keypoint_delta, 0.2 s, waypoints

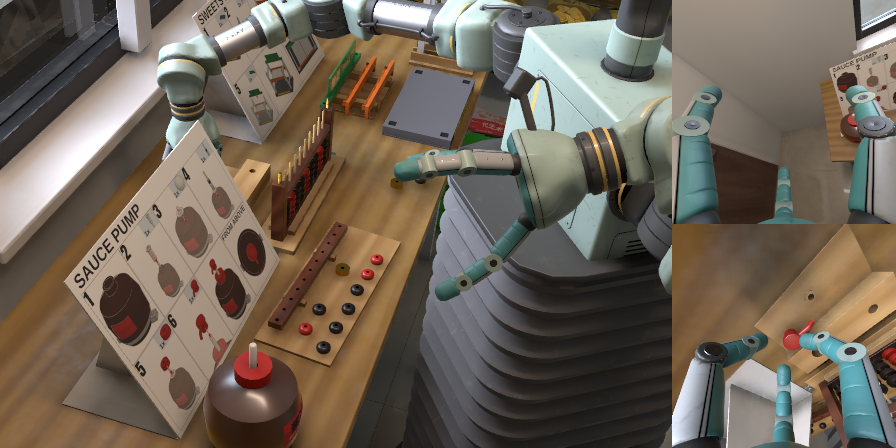R -191 1008 1346, 10 99 0, 99 -10 -7, 42, tips 0 -29 146, 25 15 147, -25 14 147. L 119 522 673, -93 37 -3, 0 7 100, 142, tips 0 82 147, 71 -41 147, -71 -41 147. Base. Camera 1079, 4 63 77, 100 -6 0

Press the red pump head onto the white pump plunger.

R500520500495501501504500499t500501501i500500500m500500500 L500500500500500500500500500 B500500500
